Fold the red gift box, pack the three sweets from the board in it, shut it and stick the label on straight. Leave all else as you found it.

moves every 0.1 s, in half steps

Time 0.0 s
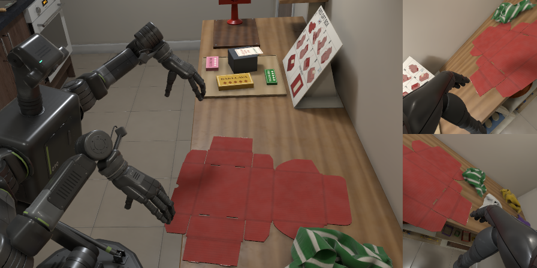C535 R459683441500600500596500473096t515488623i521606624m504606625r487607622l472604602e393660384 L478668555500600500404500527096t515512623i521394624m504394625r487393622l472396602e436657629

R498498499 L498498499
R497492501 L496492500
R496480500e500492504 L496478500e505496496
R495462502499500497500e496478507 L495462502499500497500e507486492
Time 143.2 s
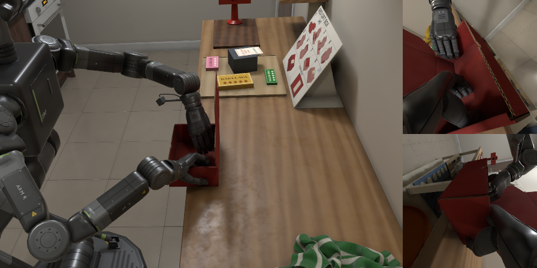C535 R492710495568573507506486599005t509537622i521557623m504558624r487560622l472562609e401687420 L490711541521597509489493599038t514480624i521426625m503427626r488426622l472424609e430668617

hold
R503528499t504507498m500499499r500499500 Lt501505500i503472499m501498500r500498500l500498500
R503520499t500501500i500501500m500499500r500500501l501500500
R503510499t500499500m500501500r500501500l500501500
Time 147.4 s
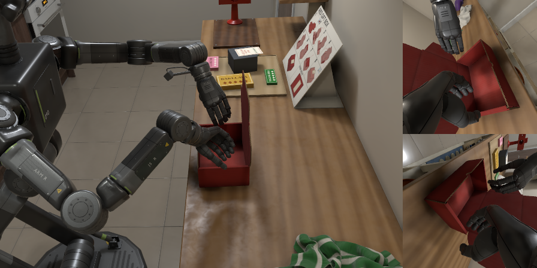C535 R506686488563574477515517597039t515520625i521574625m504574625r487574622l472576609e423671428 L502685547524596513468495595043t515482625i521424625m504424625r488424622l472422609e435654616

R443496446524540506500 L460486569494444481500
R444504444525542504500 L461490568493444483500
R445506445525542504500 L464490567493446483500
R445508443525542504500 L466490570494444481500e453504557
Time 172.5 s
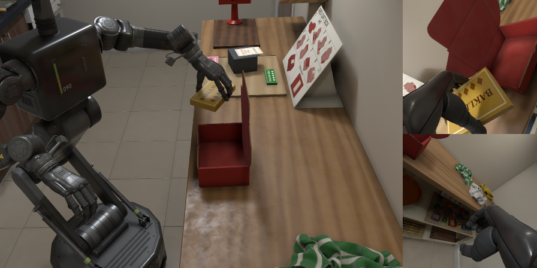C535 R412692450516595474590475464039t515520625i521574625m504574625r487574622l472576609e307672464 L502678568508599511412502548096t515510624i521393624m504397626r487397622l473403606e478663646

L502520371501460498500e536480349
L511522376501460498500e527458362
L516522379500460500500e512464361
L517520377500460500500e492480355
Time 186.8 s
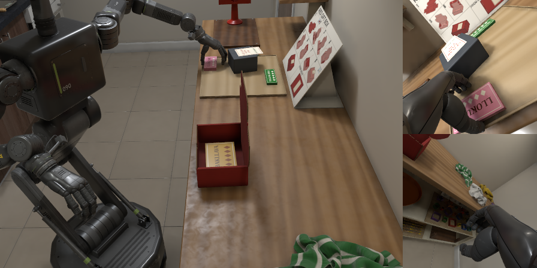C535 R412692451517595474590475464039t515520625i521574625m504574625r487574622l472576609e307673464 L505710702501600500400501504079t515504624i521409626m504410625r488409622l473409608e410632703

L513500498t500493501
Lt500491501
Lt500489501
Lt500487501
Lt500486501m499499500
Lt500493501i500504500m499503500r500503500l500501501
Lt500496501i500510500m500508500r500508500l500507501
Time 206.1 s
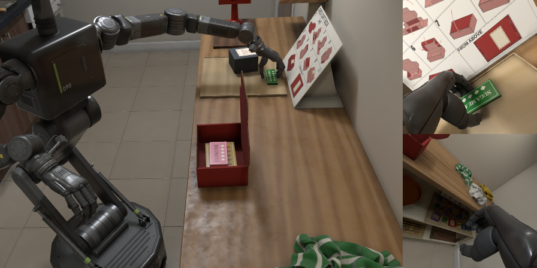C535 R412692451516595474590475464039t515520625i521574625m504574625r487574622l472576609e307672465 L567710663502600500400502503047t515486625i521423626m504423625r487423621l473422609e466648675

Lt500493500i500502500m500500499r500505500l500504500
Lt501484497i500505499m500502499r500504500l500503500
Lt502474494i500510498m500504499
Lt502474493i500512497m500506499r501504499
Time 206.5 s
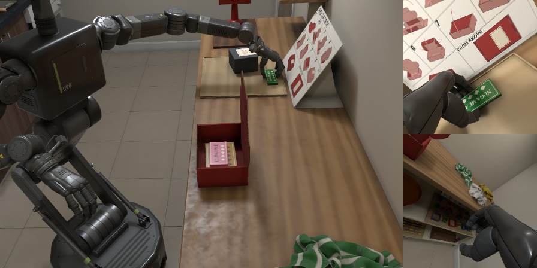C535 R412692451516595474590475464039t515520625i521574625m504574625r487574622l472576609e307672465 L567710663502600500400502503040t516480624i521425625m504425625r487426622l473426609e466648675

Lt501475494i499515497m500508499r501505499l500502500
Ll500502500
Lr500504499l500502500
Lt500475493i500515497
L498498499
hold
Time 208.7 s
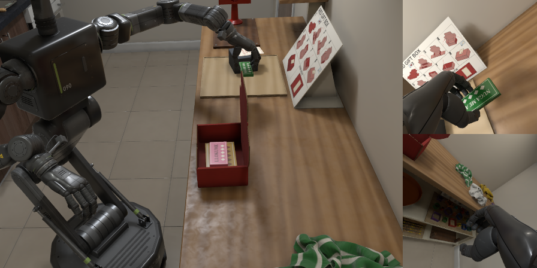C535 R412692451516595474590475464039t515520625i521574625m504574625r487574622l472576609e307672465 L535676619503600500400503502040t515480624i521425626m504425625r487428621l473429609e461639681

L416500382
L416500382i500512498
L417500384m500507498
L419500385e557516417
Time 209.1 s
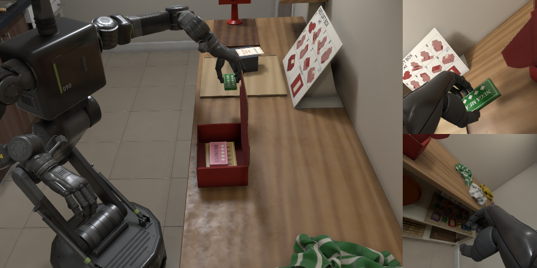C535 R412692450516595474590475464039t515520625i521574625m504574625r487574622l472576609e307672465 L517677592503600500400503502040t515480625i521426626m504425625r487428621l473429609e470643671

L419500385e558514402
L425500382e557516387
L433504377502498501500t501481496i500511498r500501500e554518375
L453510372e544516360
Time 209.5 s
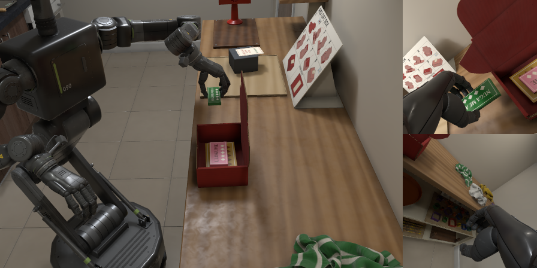C535 R412692450516595474590475464039t515520625i521574625m504574625r487574622l472576609e307672465 L502677568502600500400502501040t515480625i521426626m504425625r487428621l473429609e482646649

L481518367e533500363
L503522365499500502500e521492370
L513522364e508498372
L516524365e496506370
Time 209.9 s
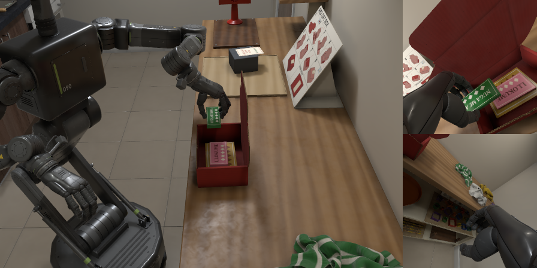C535 R412692450516595474590475464039t515520625i521574625m504574625r487574622l472576609e307672464 L502682540501600501400501500040t515480625i521426626m504425625r487428621l473429609e486646621

L517526364498500499500e486506372
L513520393e483502397
L507510445
hold
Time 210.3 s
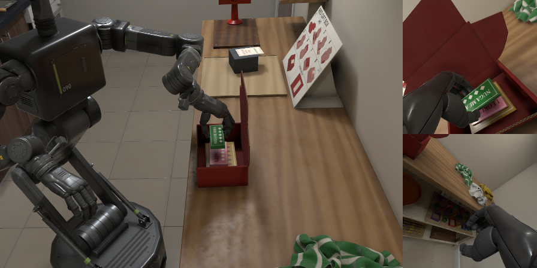C535 R412692450516595475590475464039t515520625i521574625m504574625r487574622l472576609e307672465 L504685522502600501400502500040t515480625i521426626m504425625r487428621l473429609e484646601

L502498508
hold
hold
hold
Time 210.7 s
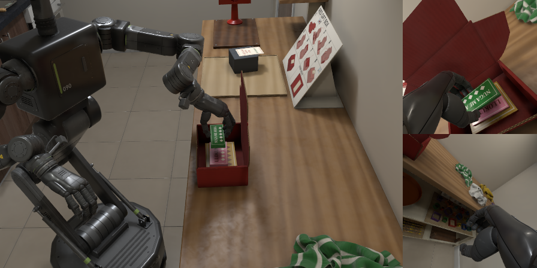C535 R412692450516595474590475464039t515520625i521574625m504574625r487574622l472576609e307672465 L504685523502600500400502500040t515480625i521426626m504425625r487428621l473429609e484647602

hold
L499498506
L501498507
hold
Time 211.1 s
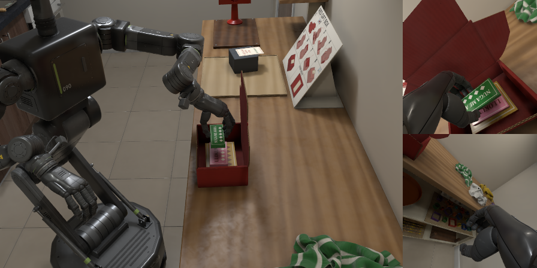C535 R412692450516595474590475464039t515520625i521574625m504574625r487574622l472576609e307672465 L504686523502600500400502500040t515480625i521426626m504425625r487428621l473429609e484647602

hold
hold
L504522500t502481496r500500501
L507548499
L506566501
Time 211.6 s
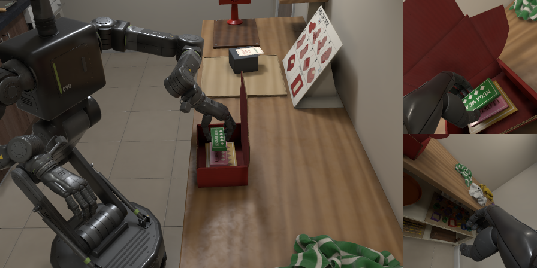C535 R412692450516595474590475464039t515520625i521574625m504574625r487574622l472576609e307672465 L505690523502600500400502500040t515480625i521426626m504426625r487428622l473429609e484649602

L504562502r500501500
L501550503
L499534502
L499516502
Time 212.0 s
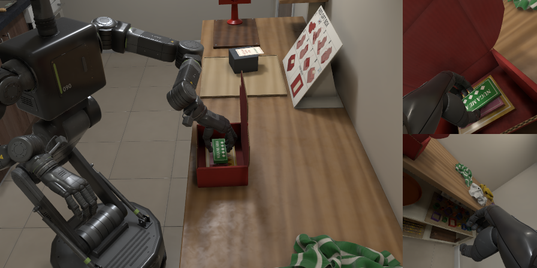C535 R412692450516595474590475464039t515520625i521574625m504574625r487574622l472576609e307672465 L506701523502600500400502500040t516481625i521426626m504426625r487429621l473429609e482655602

hold
L498504504
hold
hold
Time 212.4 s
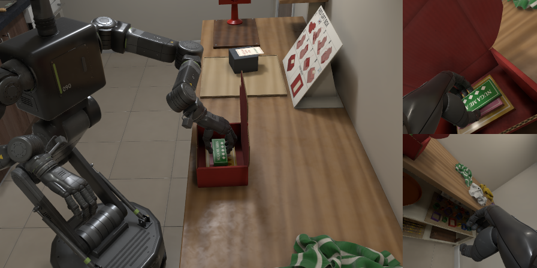C535 R412692450516595474590475464039t515520625i521574625m504574625r487574622l472576609e307672465 L506701523503600501400503501040t516481625i521426626m504426625r487429621l473429609e482655602

L501498503500500500500
hold
hold
hold
L501498503500500500500
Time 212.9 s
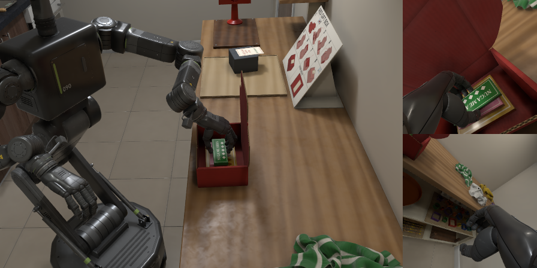C535 R412692450516595474590475464039t515520625i521574625m504574625r487574622l472576609e307672465 L506701523503600501400503501040t516481625i521426626m504426625r487429621l473429609e482655602

hold
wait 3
Lt500490498i500506499m500504499
Lt499500500i500501500m500501500
Lt500501500i500499500m500499500r500499500l500499500
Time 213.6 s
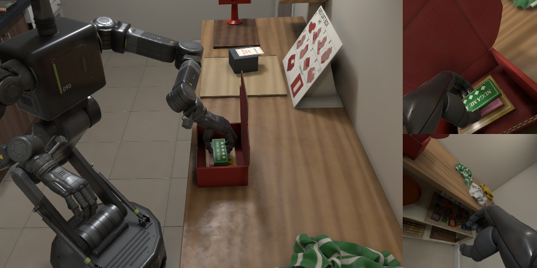C535 R412692450516595474590475464039t515520625i521574625m504574625r487574622l472576609e307672465 L506701523503600502400503501041t516482625i522425626m504426625r487429621l473429609e482655602

Lt500501500i500498500m500498500r500498500l500498500
Lt500501500i500497500m500497500r500496500l500497500
Lt500502500i500497500m500497500r500496500l500496500
L499498502t500508500i500493500m500492500r500489500l500491500
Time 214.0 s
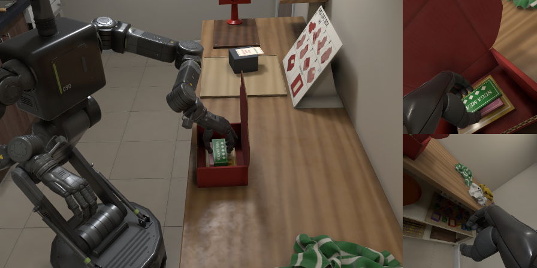C535 R412692450516595474590475464039t515520625i521574625m504574625r487574622l472576609e307672465 L506701523503600502400503501045t516484625i522423626m504423625r487427621l473426609e482655602

Lt499506500m500494500
Lm500496500l500494500
Ll500495500
Li499500500
hold
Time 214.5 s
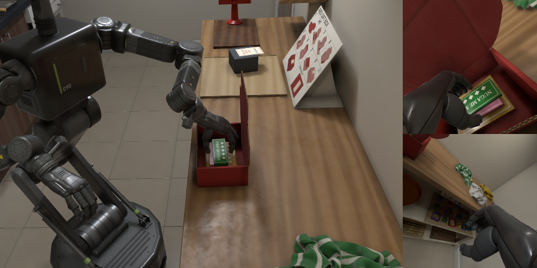C535 R412692450516595474590475464039t515520625i521574625m504574625r487574622l472576609e307672465 L506701523503600501400503501058t515490625i521417626m504417625r487417621l473414609e482655602

Lt500499500
hold
L499492502499500502500
L498482504497498501500
L500452509
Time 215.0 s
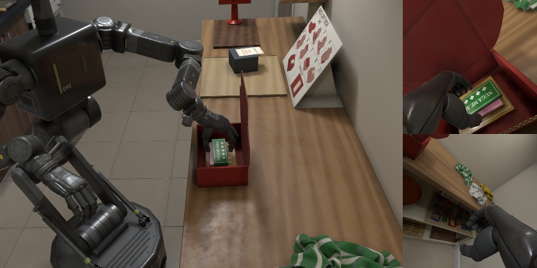C535 R412692450516595474590475464039t515520625i521574625m504574625r487574622l472576609e307672465 L506699523503600501400503500057t515489625i521417626m504417625r487417621l473414609e482654602

L499416518501500498500
L501408544505504491500
L500434584511506483500e517462564
L503466616514506478500e517474591
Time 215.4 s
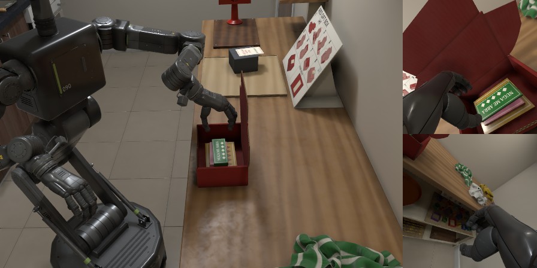C535 R412692450516595475590475464039t515520625i521574625m504574625r487574622l472576609e307672465 L506684534511599505401511503057t515489625i521417626m504417625r487417621l473414609e485648609

L504480627515506476500e511482602
L502486626518508476500e504486602
L502486626518508476500
L503486624518506476500
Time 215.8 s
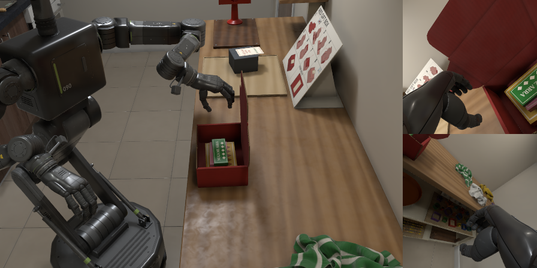C535 R412692450516595474590475464039t515520625i521574625m504574625r487574622l472576609e307672465 L507681560528595515404527510057t515489625i521417626m504417625r487417621l473414609e486644630

L503488629516506475500
L502488626516508475500
L504488627518508476500e458484618
L503490599515504481500e463484594
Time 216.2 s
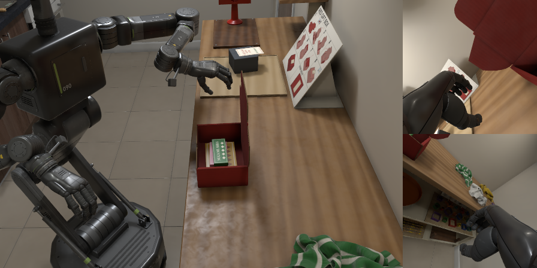C535 R412692450517595474590475464039t515520625i521574625m504574625r487574622l472576609e307672465 L509678585546586523411542519057t515489625i521417626m504417625r487417621l473414609e480642654

L501494553507502490500
hold
hold
hold
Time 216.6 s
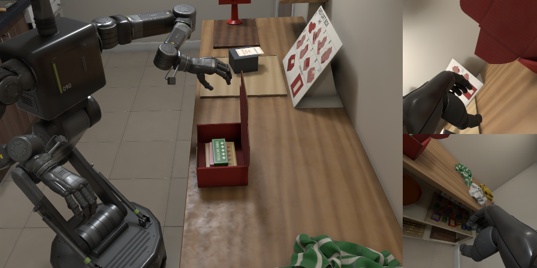C535 R412692450516595474590475464039t515520625i521574625m504574625r487574622l472576609e307672465 L509678589548584525412544520057t515489625i521417626m504417625r487417621l473414609e477641660

hold
hold
B501498503
B503492513
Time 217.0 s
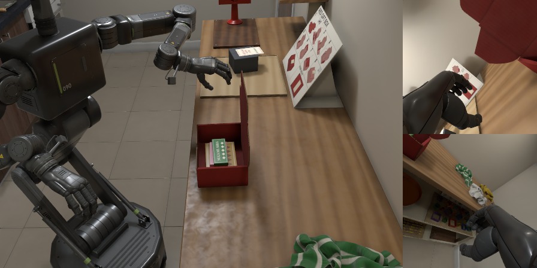C535 R413692450517595474590475464039t515520625i521574625m504574625r487574622l472576609e307672464 L508678590547585525412544519057t515489625i521417626m504417625r487417621l473414609e477641660

B506483527
B510474541
B514467554
B517460565
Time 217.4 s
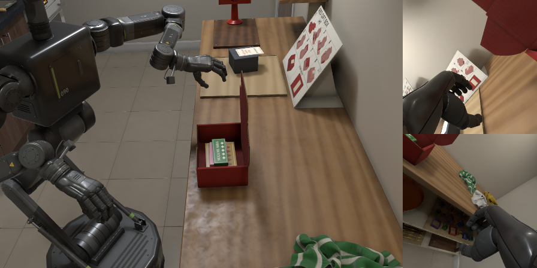C535 R426692445520595477594475476039t515520625i521574625m504574625r487574622l472576609e317672448 L504678595544584531410544508057t515489625i521417626m504417625r487417621l473414609e466641660

B519456572
B521453577
B521453578
B521452578
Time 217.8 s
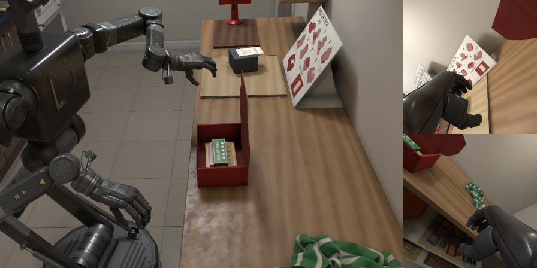C535 R451692439524595482597475497039t515520625i521574625m504574625r487574622l472576609e344672420 L494678602536584539411544489057t515489625i521417626m504417625r487417621l473414609e444641659

B519455573
B518459568
B515466556
B512472546
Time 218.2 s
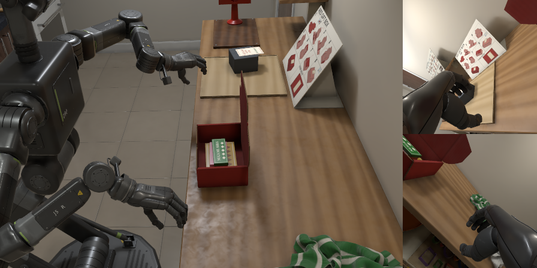C535 R471692438527595486596475512039t515520625i521574625m504574625r487574622l472576609e372672399 L487677606529584545414544474057t515489625i521417626m504417625r487417621l473414609e424641653

B508480532
B504490517
hold
hold
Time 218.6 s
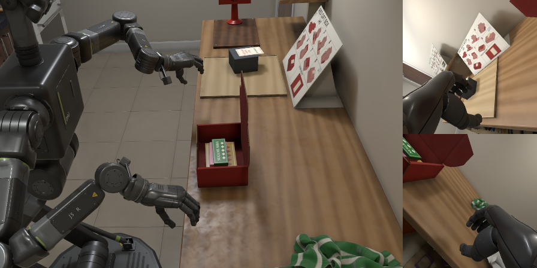C535 R478692439528595487595475518039t515520625i521574625m504574625r487574622l472576609e382672394 L484678608527584546415544469057t515489625i521417626m504417625r487417621l473414609e418641651

hold
hold
hold
hold
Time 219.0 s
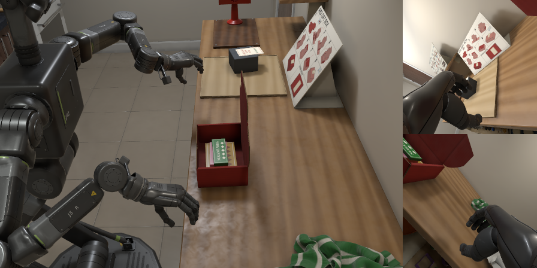C535 R478692440528595487595475518039t515520625i521574625m504574625r487574622l472576609e382672394 L484678608527584546415544469057t515489625i521417626m504417625r487417621l473414609e419641651

hold
hold
R502494505t500501500i500499500r500499500 L502498501497500501500r500501500
R516470529504502500500i500498500m500499500r500495500l500496500 L513494493481506501500t500495500i500505500m500506500r500506500l500506500
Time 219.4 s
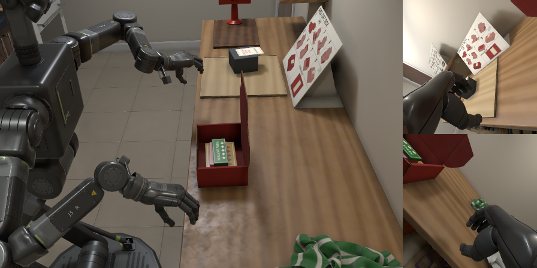C535 R478692440528595487595475518038t515520625i521573625m504574625r487574622l472576609e382672394 L484678608526585545415543469057t515489625i521417626m504417625r487417621l473414609e419641651

R532442554510502499500t500506499i500497499e585528524 L526490485465510501500t500489500i500511500m500512500r500512500l500511500
R542422573513502498500t500504500i500496500m500497500l500497500e617538541 L535488482454512500500t500489500i500511500m500512500r500512500l500511500
R544420578513502498500t500504499i500498500m500499500l500498500 L537488482452514501500t500499500i500502500m500501500r500505500l500506500
R546414582513504498500t500499500i500501500 L537486482449514502500t500491498i500506498m500502499r500503500l500504500
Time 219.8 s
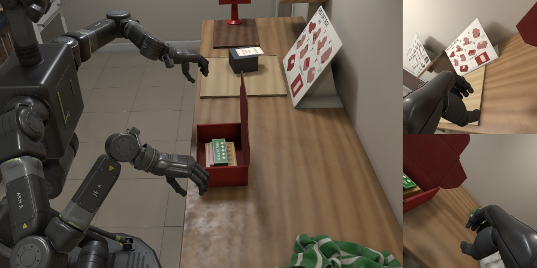C535 R487677455529596495595472514031t515525624i521570625m504572625r487570622l472572609e403678401 L491676603528595514412531465039t515481625i521426626m504427625r487428621l473426609e413639654

R546416579513504498500t500501500i500499500 L536488481449514502500t500498500i500504500m500502500
R546414579514502496500t501507499i500496499m500498500 L537488479447514501500t500496500
R542416578514502496500t500500501i500499500 L535490478448514499500t500494499i500503500m500502500
R542416578514502496500t500504499i500498500 L535490478447514501500t500499500i501500500m500501500
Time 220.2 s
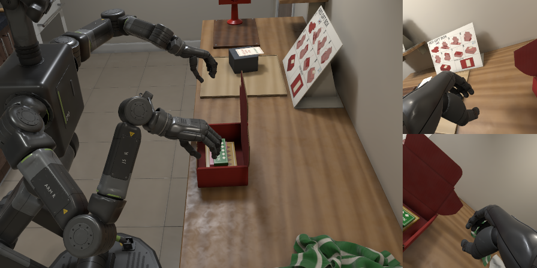C535 R496660471530595503595470509027t515527624i521568625m504570625r487569622l472572609e428676415 L498674597527594478408518465028t515474624i521432625m504430625r487430621l473428609e408639656

R542416578513504498500t499496501i500501501 L536490476449514502500
R544416578513504498500m500499500 L537490477447514501500i500499500
R544416578514504496500i500501500 L537492477448516499500e500500500
R543418576514502496500 L537494477450514500500
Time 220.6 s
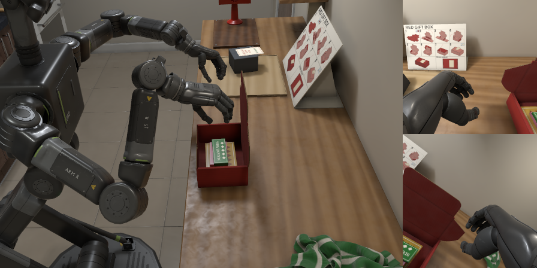C535 R505643488532594511595468504029t515525625i521569625m504569625r487569622l472572609e446667431 L506672591522579443405505471029t515475624i521431625m504430625r487430621l473428609e407640656

R543420576514502496500 L538492475450514500500
R549436581511502497500 L540494472449514502500
R559460589508502498500 L548492469450514500500
R567490591505502498500 L566496463459510500500
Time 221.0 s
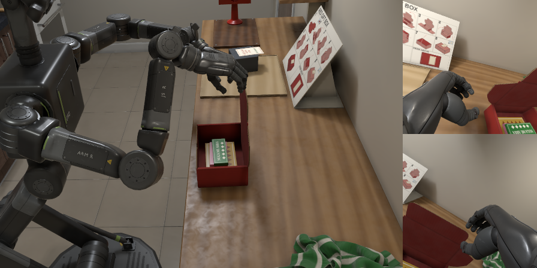C535 R516632506533593516594467501030t515525625i521569625m504569625r487569622l472572609e457656448 L515670585514555418402495480030t515475624i521431625m504430625r487430621l473428609e412643654

R569512587e517470552 L581496455470506500500
R550516559e509476525 L562496461484504500500
R521508520 L525496479
hold
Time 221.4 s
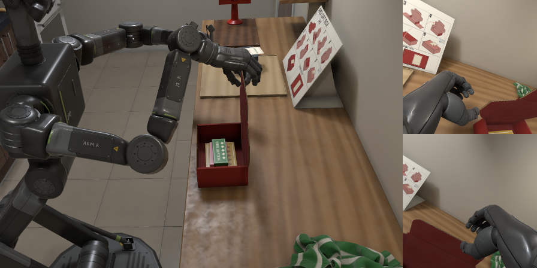C535 R525635516533593517594467500030t515525625i521569625m504569625r487569622l472572609e459651455 L526670579511546412402493484030t515475624i521431625m504430625r487430621l473428609e423649647

hold
hold
hold
hold
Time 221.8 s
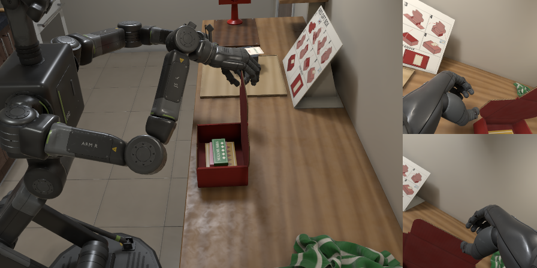C535 R525635516533593517594466500030t515525625i521569625m504569625r487569622l472572609e459652455 L525670579512547412402493483030t515475624i521431625m504430625r487430621l473428609e423649647

R501498494 L500498496
R499498493 L498496495
hold
R497498496
hold
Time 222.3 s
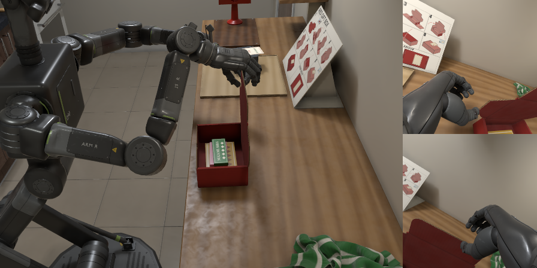C535 R525635515533593517594466500030t515525625i521569625m504569625r487569622l472572609e459652455 L526670579512547412402493483030t515475624i521431625m504430625r487430621l473428609e423649647

hold
R496516498
R496536498
R496548498
R496542498 L499498497
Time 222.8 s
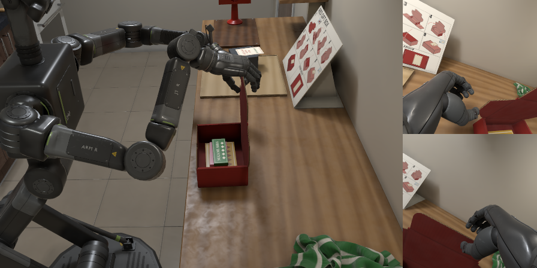C535 R525641515533593517594466500030t515525625i521569625m504569625r487569622l472572609e458656453 L526670579512547412402493483030t515475624i521431625m504430625r487430621l473428609e423649647

R496528498
R496510498
hold
hold
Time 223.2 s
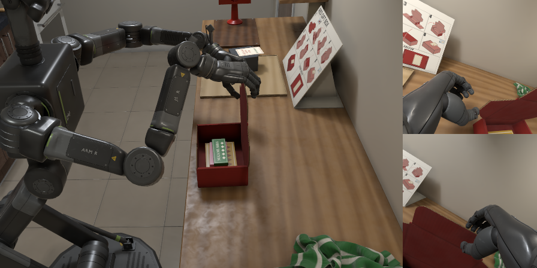C535 R525645516533593517594466500030t515525625i521569625m504569625r487569622l472572609e457659453 L526670579512547412402493483030t515475624i521431625m504430625r487430621l473428609e423649647

hold
hold
hold
R495494497
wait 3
Rt500506500i500496500m500496500r500495500l500495500
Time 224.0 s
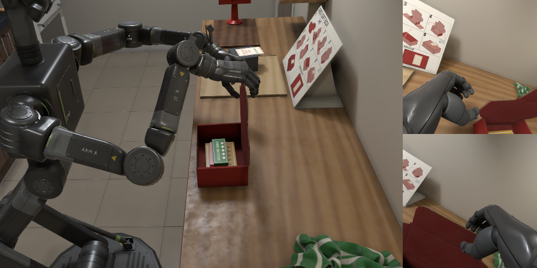C535 R524644515533593517594466500030t515525625i521569625m504569625r487569622l472572609e457659453 L526670579512547412402493483030t515475624i521431625m504430625r487430621l473428609e423649647

Rr500494500
Rt500506500i500496500m500496500r500494500l500494500
Rt500505500i500495500m500496500r500494500l501494500
Rt500505500m500496500r500494500l501494500
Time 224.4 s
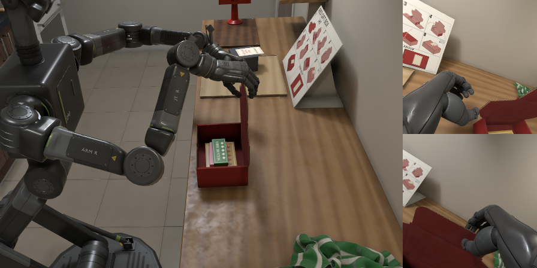C535 R525644515533593517594466500018t515531625i521564625m504564625r487563622l472565610e457659453 L526670579512547412402493483030t515475624i521431625m504430625r487430621l473428609e423649647

Rt500505500i500495500m500496500r500494500l500494500
Rt500505500i500495500m500495500r500494500l500494500
Rt500505500i500495500m500496500r500494500l500494500
Rt500505500i500495500m500495500r500494500l500494500
